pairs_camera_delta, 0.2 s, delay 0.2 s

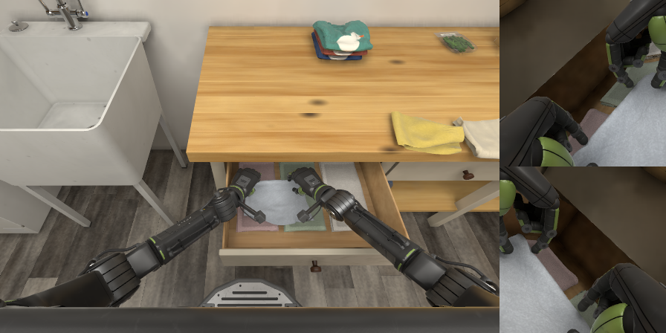R 152 64 831, -19 22 96, -43 -89 12, 13, tips 15 27 124, 15 67 125, 7 43 74, -10 40 66, -22 39 60. L 20 65 829, 18 22 96, -42 90 -13, 13, tips 15 -27 124, 15 -67 125, 6 -44 74, -10 -40 66, -21 -39 59. Base. Head 0 56. Camera 1327, 0 -55 -83

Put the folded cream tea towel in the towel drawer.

R: position x=+0 y=-11 z=+6 rotation rx=+1.4 ry=-0.5 rz=+0.4 grip=-1 thumb thumb_x=+0 thumb_y=-1 thumb_z=+0 index index_x=+0 index_y=+0 index_z=+0 middle middle_x=+0 middle_y=+0 middle_z=+0 little little_x=+0 little_y=+0 little_z=+0 | L: position x=-1 y=-10 z=+5 rotation rx=+1.3 ry=+0.6 rz=-0.6 grip=-1 thumb thumb_x=+0 thumb_y=+0 thumb_z=+0 index index_x=-1 index_y=-1 index_z=+0 middle middle_x=+0 middle_y=+0 middle_z=+0 little little_x=-1 little_y=+0 little_z=+0 | base forward=+0 left=+0 turn_left=+0.0 | head pan=+0.1 tilt=+0.0
